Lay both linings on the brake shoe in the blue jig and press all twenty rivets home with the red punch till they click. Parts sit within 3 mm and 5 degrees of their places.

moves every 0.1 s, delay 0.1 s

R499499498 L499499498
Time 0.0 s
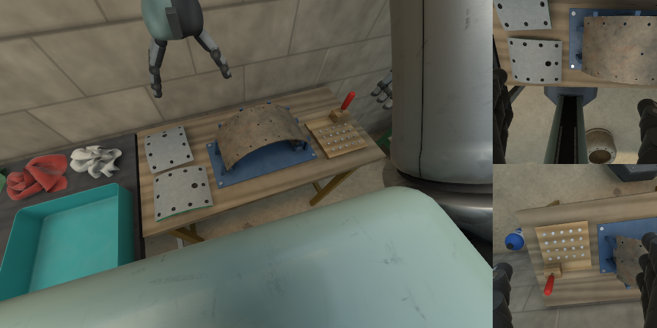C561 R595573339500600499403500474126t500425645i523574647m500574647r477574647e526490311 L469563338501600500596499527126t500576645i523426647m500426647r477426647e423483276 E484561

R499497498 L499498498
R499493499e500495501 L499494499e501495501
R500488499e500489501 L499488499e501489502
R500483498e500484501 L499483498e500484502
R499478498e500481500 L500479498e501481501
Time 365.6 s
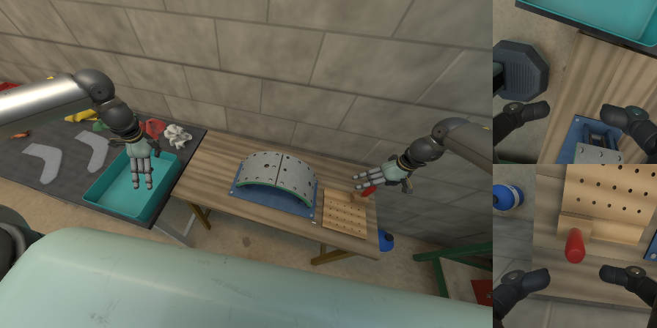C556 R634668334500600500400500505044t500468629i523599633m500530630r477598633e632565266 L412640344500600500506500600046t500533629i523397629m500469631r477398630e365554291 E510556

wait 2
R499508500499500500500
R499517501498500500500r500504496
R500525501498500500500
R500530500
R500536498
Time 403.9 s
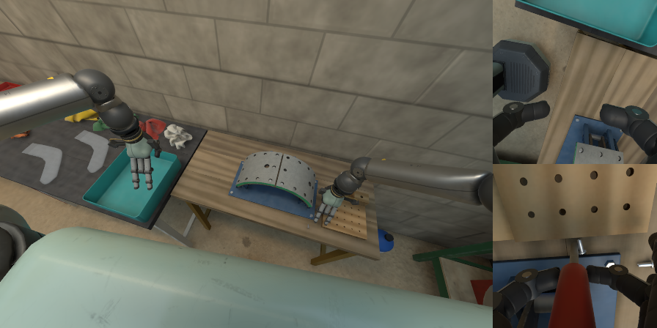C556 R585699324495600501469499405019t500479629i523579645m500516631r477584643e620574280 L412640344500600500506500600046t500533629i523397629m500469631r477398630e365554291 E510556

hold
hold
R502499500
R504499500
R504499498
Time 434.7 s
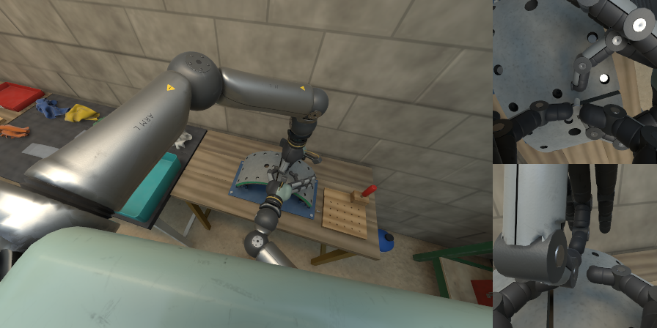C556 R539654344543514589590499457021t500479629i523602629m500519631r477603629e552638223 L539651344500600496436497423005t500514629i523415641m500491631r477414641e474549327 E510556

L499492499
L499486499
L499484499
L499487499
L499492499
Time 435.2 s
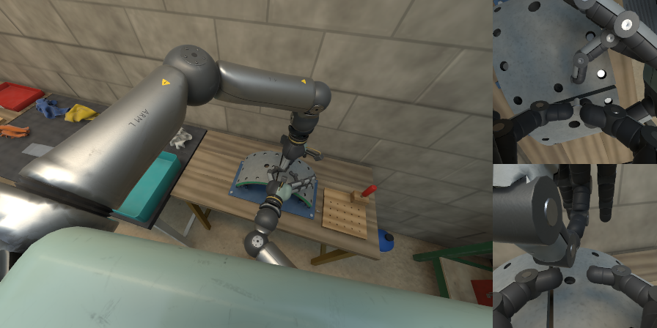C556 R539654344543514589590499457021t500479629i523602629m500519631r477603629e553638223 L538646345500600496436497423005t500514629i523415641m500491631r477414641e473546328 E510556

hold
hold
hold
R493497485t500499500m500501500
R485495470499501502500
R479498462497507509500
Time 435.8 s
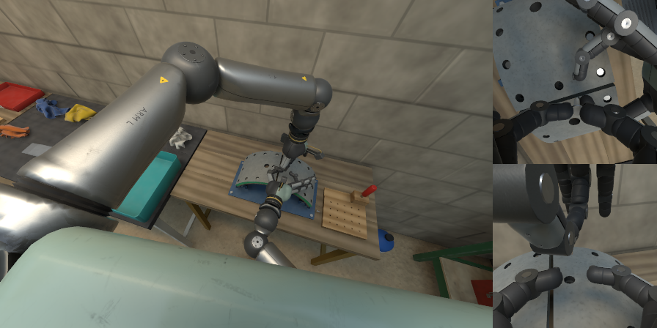C556 R537654339543515589590499456022t500479629i523602629m500519631r477603629e551637218 L538645345500600496436497423005t500514629i523415641m500491631r477414641e473545327 E510556

R479503461494513516500
R493513459491518521500e463491486
R511522459490519522500e482494490
R527528458490518521500e494495482
R538530457491517520500e497493472
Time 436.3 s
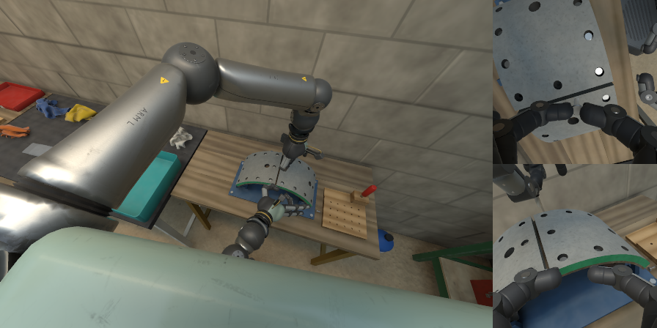C556 R535661318556543571572519433023t500479629i523602629m500519631r477603629e538634208 L539645345500600496436497423005t500514629i523415641m500491631r477414641e474546328 E510556

R542531458492516519500e497490467
R544531460492516518500e496489467
R546531463492515518500e497489473
R549532467492515518500e512496484 L499499500
R552532473492516519500e524504497
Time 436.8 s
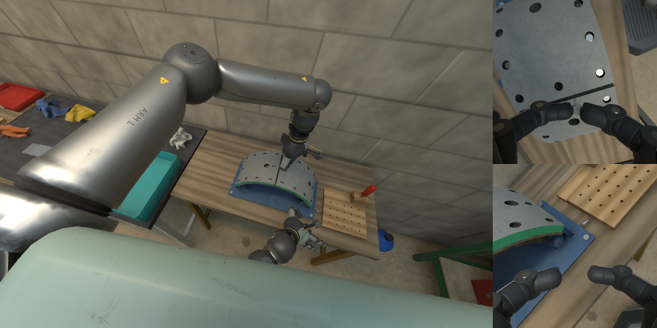C556 R558679296553572546540527412023t500479629i523602629m500519631r477603629e539629193 L538645345500600496436497423005t500514629i523415641m500491631r477414641e473546328 E510556

R555532481491517521500e525508508
R553530494490518523500e518513527
R546526507489519524500e515517549
R529516524490517521500e530519568
R514506537492515519500e561512572
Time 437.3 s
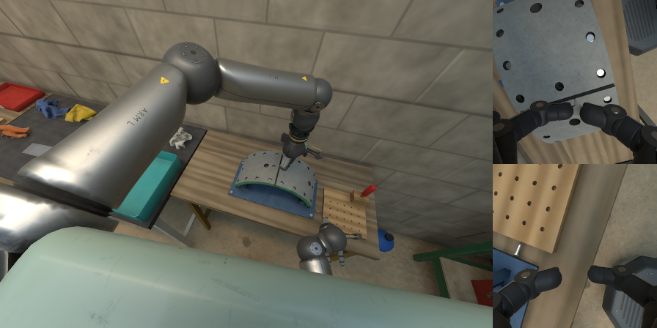C556 R584695292529594517498519402023t500479629i523602629m500519631r477603629e551636210 L538645345500600496436497423005t500514629i523415641m500491631r477414641e473545328 E510556

R507501545493514517500e567503565
R501496551493513515500e544496562
R493495552494511513500e509495559
R491505540496507509500e479497549
R491518523498503505500e462498535
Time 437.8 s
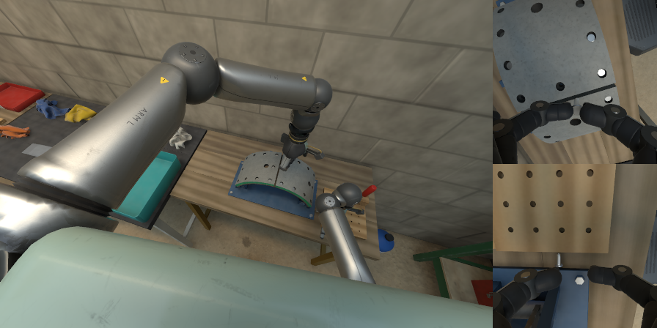C556 R585696317504600502472503404023t500479629i523602629m500519631r477603629e566636240 L538645345500600496436497423005t500514629i523415641m500491631r477414641e472545327 E510556

R494524509500501502500e460498521
R496523502
R498514498
R500504498
hold
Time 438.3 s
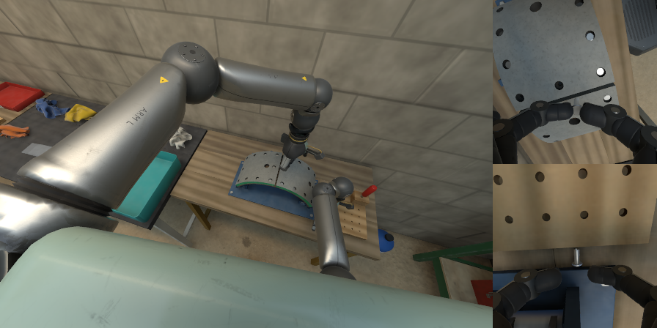C556 R584706321501600501470501405023t500479629i523602629m500519631r477603629e553635246 L538645345500600496436497423005t500514629i523415641m500491631r477414641e473545327 E510556

hold
L499500500500508500500e506495497
L499502501500517501500
R499499499 L500503502500525501500
L501505503499530502500
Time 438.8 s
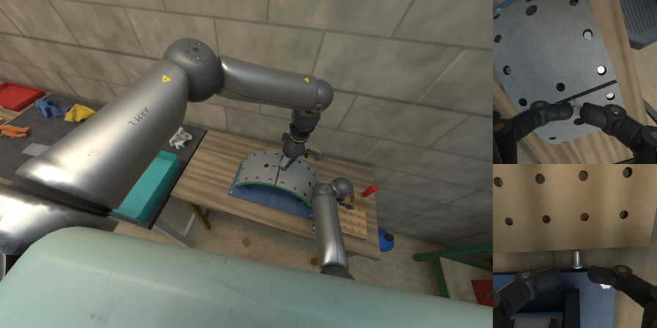C556 R584706321501600501470501405023t500479629i523602629m500519631r477603629e553636246 L539646345499600496424496435005t500514629i523415641m500491631r477414641e476543326 E510556

L501506503499533502500
L501506504500533502500
L500506504500534502500e516503492
L500506503499534502500e514510493
L500507503499534502500e512511495
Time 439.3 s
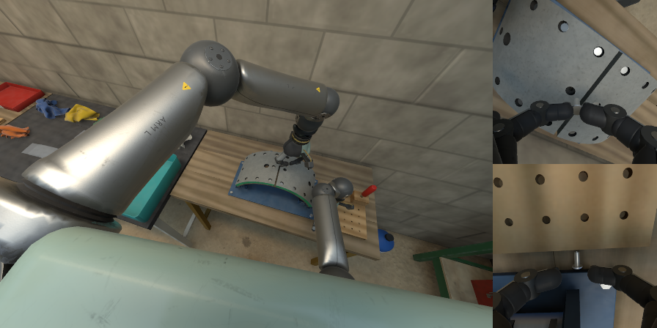C556 R584707321501600501470501405023t500479629i523602629m500519631r477603629e552636246 L539650348493600497401492492005t500514629i523415641m500491631r477414641e484545322 E510556

L500507503499533501500e509511495
L501506503500532502500e511507495
L500506502500530502500e509510495
L499509501500521501500
L498512500500512500500
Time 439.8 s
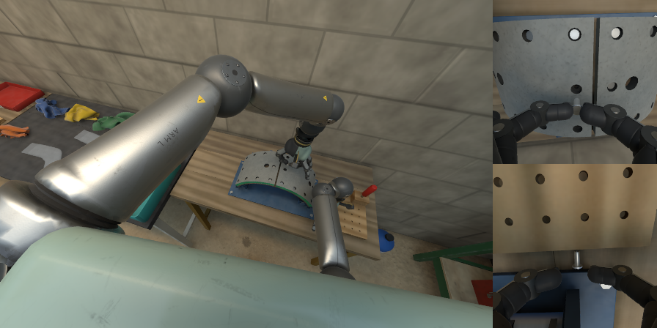C556 R584706321501600501470501405023t500479629i523602629m500519631r477603629e553635246 L540654350489599501413490548005t500514629i523415641m500491631r477414641e488549320 E510556

L498508500
L498501499500501500500
L498499499
hold
hold
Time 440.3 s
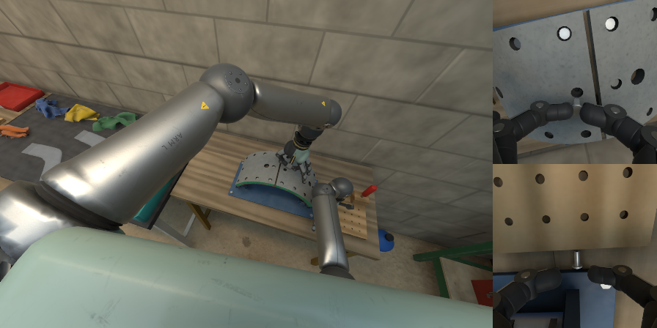C556 R584706321501600501470501405023t500479629i523602629m500519631r477603629e553636246 L540657350489599502416490554005t500514629i523415641m500491631r477414641e488550319 E510556

L498502498
L498504498
L498505499
L498504499
L497504499
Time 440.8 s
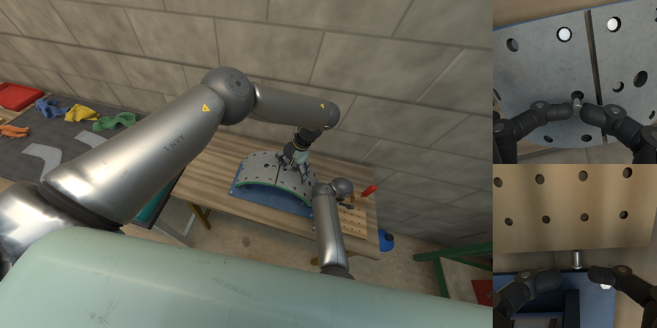C556 R584706321501600501470501405023t500479629i523602629m500519631r477603629e553636246 L540659350489599502416490554005t500514629i523415641m500491631r477414641e488551319 E510556

L497505499
L498505499e502510499
L498505499e501512499
L498504499e501510499
L498504499e500509498
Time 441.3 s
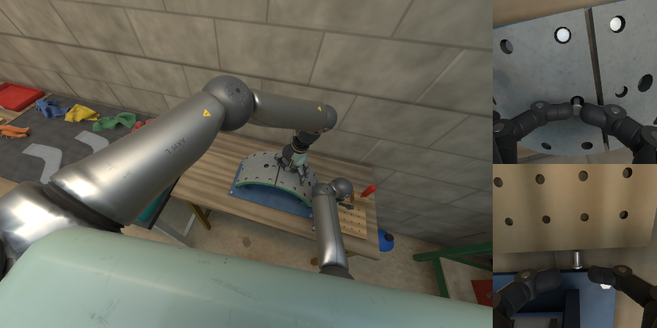C556 R584706321501600501470501405023t500479629i523602629m500519631r477603629e553635246 L539662350489599502416490554005t500514629i523415641m500491631r477414641e488556319 E510556

L498504499
L498505499
L498505499
L498504499
L498502499
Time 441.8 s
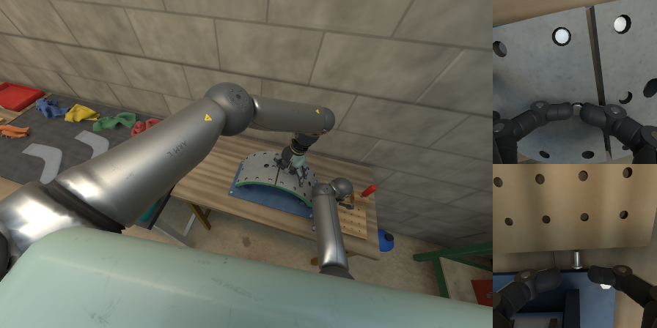C556 R584706321501600501470501405023t500479629i523602629m500519631r477603629e553636246 L539665350489599502416490554005t500514629i523415641m500491631r477414641e488558319 E510556

L499499499
hold
hold
hold
L498499499
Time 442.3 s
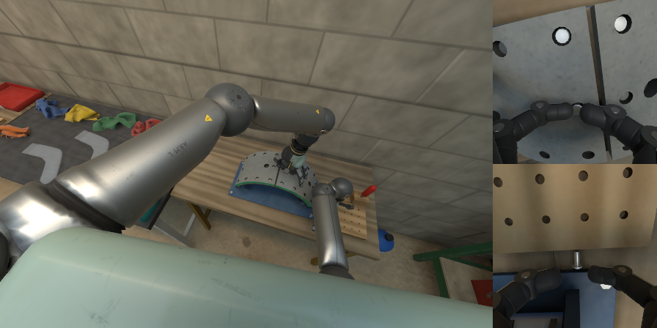C556 R584706321501600501470501405023t500479629i523602629m500519631r477603629e553635246 L539665350489599502416489554005t500514629i523415641m500491631r477414641e489558319 E510556

hold
Lt500498499m500504497
L498500499t500499500m500501500
Lt500501500m500499500
hold
L498501499t500502500m500498500
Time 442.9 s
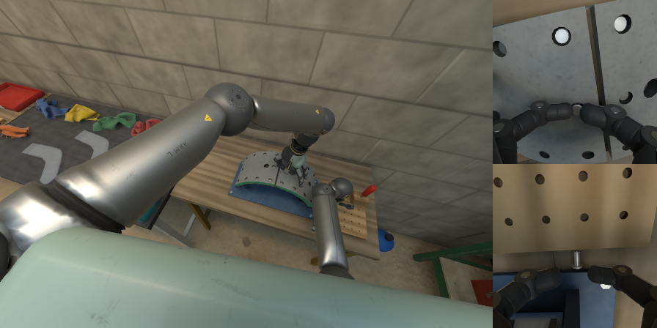C556 R584706321501600501470501405023t500479629i523602629m500519631r477603629e553635246 L539665350489599502416490554006t500514629i523415641m500491631r477414641e488558319 E510556

Lt500503500
Lt500506501m500495501
Lt500510501i500493496m500489501r500493496
L499499498t500510501i500488492m500488501r500489493
L499497498t500509501i500487491m500489500r500488492
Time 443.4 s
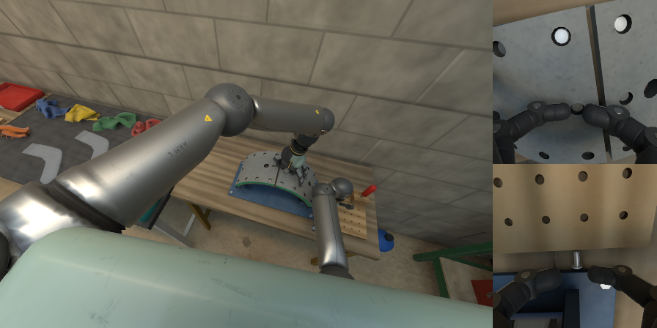C556 R584706321501600501470501405023t500479629i523602629m500519631r477603629e553635246 L539665350489599502416490554017t500519628i523412639m500485630r477411639e488558319 E510556

L499491499i500490493m500497500r500490493
L500480499t500500501i500494495m500502500r500493495
L501472497t500496500i500496497
L501470497t500495500r500498498
L501476497
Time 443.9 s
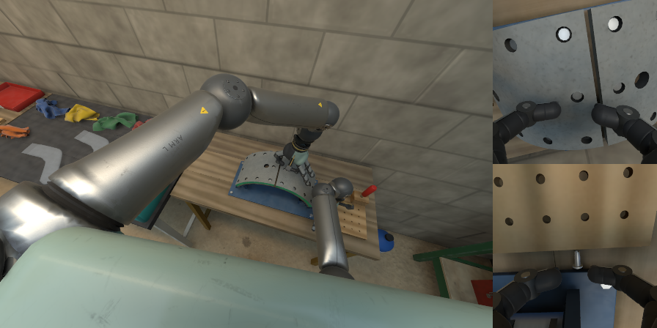C556 R584706321501600501470501405023t500479629i523602629m500519631r477603629e553636246 L540656350489599502416490554025t500523629i523398630m500480631r477399631e487551320 E510556

L500486498
Lr500497497
hold
L498500499
hold
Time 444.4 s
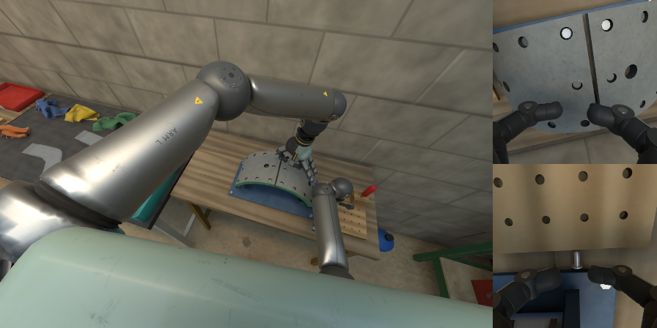C556 R584706321501600501470501405023t500479629i523602629m500519631r477603629e553635246 L540652350489599502416490554022t500520629i523397629m500481631r477400631e487549320 E510556

hold
L498499499
hold
L498499499
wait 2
R499499499
R499501499
R499504499500501500500
R499505498
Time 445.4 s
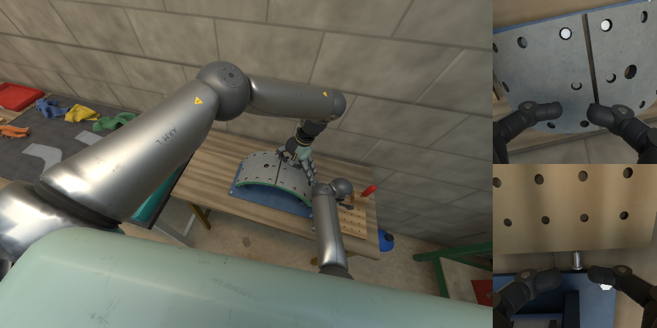C556 R584707321501600501470501405023t500479629i523602629m500519631r477603629e552635246 L540652350489599502416490554022t500520629i523397629m500481631r477400631e487549320 E510556

R499505498
R499504498500501500500
R499504499
R500504499
R499505499
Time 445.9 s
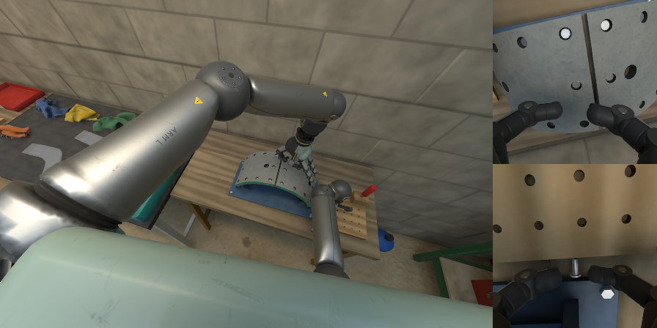C556 R584710321501600500468501405023t500479629i523602629m500519631r477603629e549635247 L540652350489599502416490554022t500520629i523397629m500481631r477400631e487549320 E510556

R499505499500501500500
R499504499
R499503499500500500500
R499502499
R499502499
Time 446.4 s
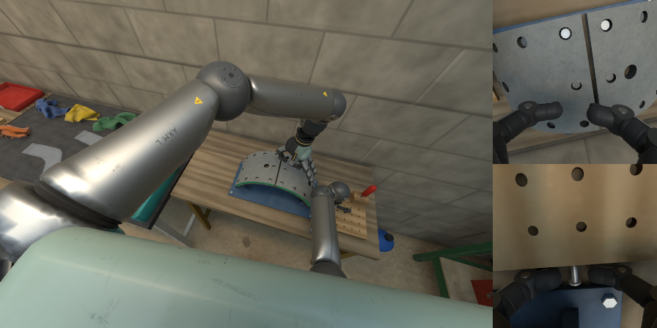C556 R584713320500600500468500405023t500479629i523602629m500519631r477603629e547635248 L540652350489599502416490554022t500520629i523397629m500481631r477400631e487549320 E510556

R499503499
R499499499
hold
hold
hold
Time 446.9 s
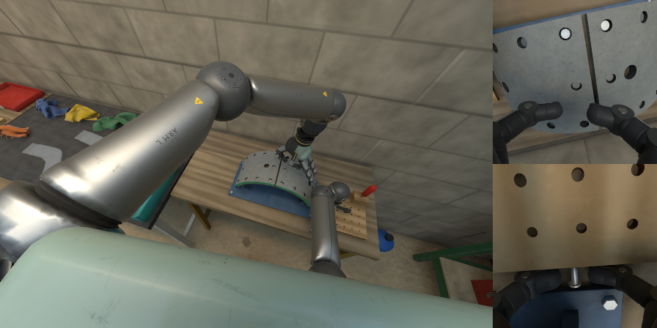C556 R584713320500600500468500405023t500479629i523602629m500520630r477603629e547634248 L540652350489599502416490554022t500520629i523397629m500481631r477400631e487549320 E510556

hold
hold
hold
R500498499
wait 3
Rt500504500m500496500
Rt500505500m500495500
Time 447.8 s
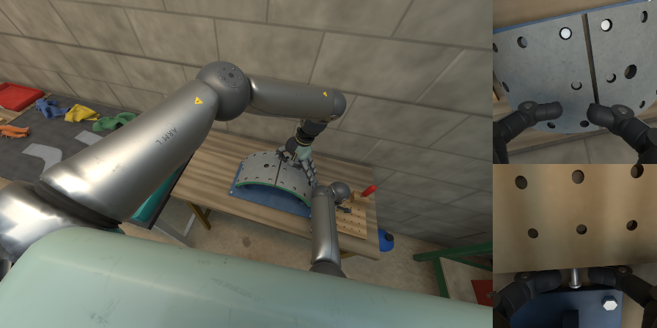C556 R584713320501600500468500405023t500479629i523602629m500519631r477603629e547635248 L540652350489599502416490554022t500520629i523397629m500481631r477400631e487549320 E510556

Rt500505500m500495500
Rt500504500m500495500
Rt500503500m500495500
Rt500503500m500495500
Rt500503500m500495500
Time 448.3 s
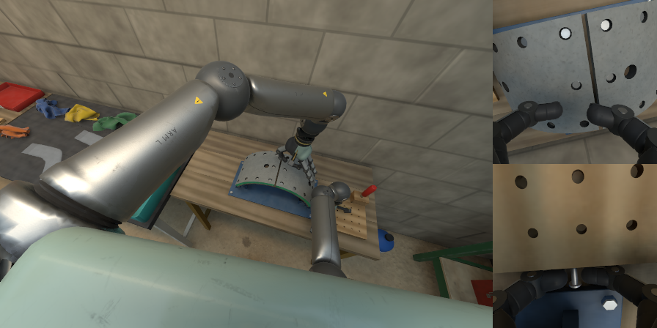C556 R584713320501600500468500405010t500485629i523602629m500512631r477603629e547635248 L540652350489599502416490554022t500520629i523397629m500481631r477400631e487549320 E510556

Rt500504500m500495500
Rt500504500m500495500
Rt500504500m500496500
R499500499t500500499m500499499
Rt500501498i500498502m500496497r500498502
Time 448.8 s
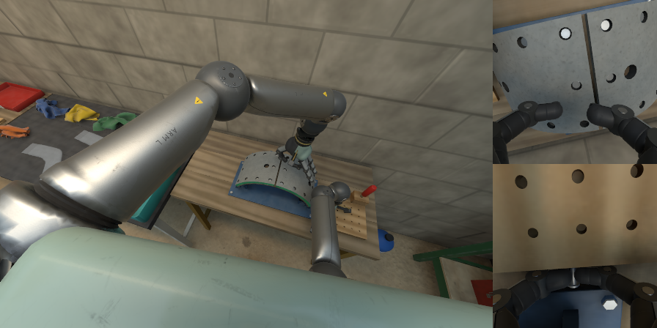C556 R584713320501600500468500405001t500488630i523602629m500507632r477603629e547635248 L540652350489599502416490554022t500520629i523397629m500481631r477400631e487549320 E510556

Rt500502497i500494505m500495496r500494505
Rt500502498i500494505m500495497r500494505
Rt500503499i500494505r500494505
Ri500494505r500494505
R500500500i500494505r500494505
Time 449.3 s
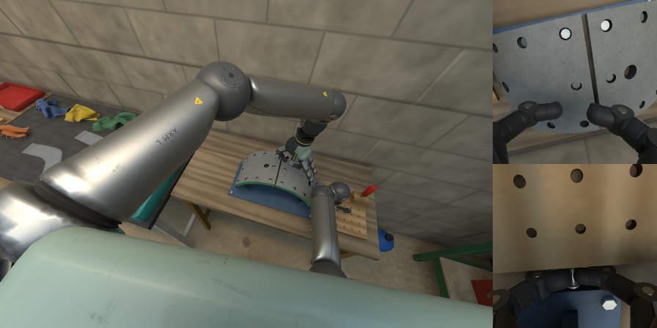C556 R584713320500600500468500405000t500488628i523599632m500506630r477599632e548634249 L540652350489599502416490554022t500520629i523397629m500481631r477400631e487549320 E510556

Ri500494505r500494505
hold
hold
R499499499501500500500i500494504m500494497r500494504
R500498499i500495504r500495504
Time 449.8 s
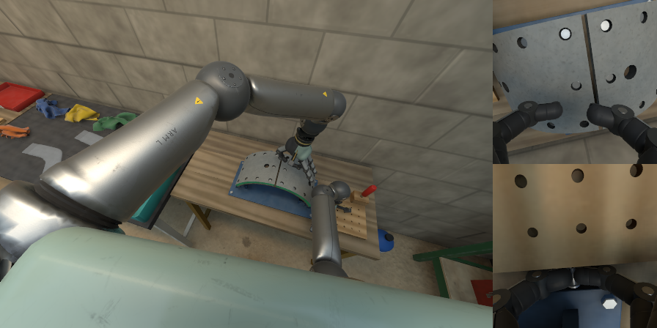C556 R584713321500600499468499405000t500488629i523597634m500506630r477598634e548634249 L540652350489599502416490554022t500520629i523397629m500481631r477400631e487550320 E510556

R500497499t500503498i500496503
R500496499t500504498i500496503m500493496r500495503
R500493499i500497502m500492496r500497502
R500490499501500499500t500505497i500498501m500491495r500497502
R499488499t500506497i500499500r500494504
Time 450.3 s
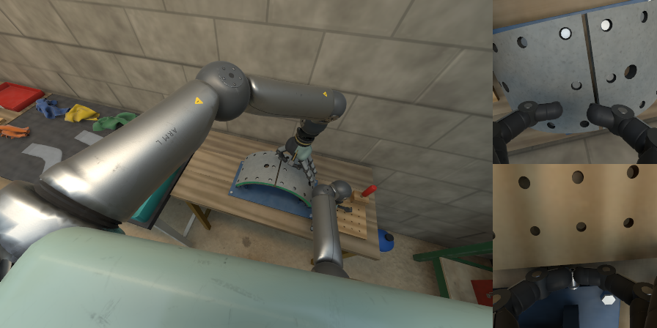C556 R584711320500600500468500405000t500488629i523590639m500506631r477592638e550635248 L540652350489599502416490554022t500520629i523397629m500481631r477400631e487549320 E510556

R499488499
R499492499i500502499m500491494r500495503
hold
Ri500503498r500497501
hold
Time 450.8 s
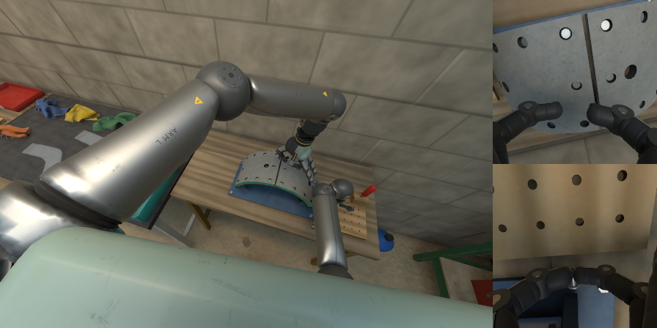C556 R584707320500600500468500405000t500488629i523588641m500506631r477585642e552635247 L540652350489599502416490554022t500520629i523397629m500481631r477400631e487549320 E510556

R500496500r500496502 L497497499
R502486499501496499500r500495502 L492487500500496500500
R506477498503490498500 L485478501501491499500
R511476496505481496500 L480477501501481498500e476483512
R515479496506472495500 L478480500501471498500e476479510
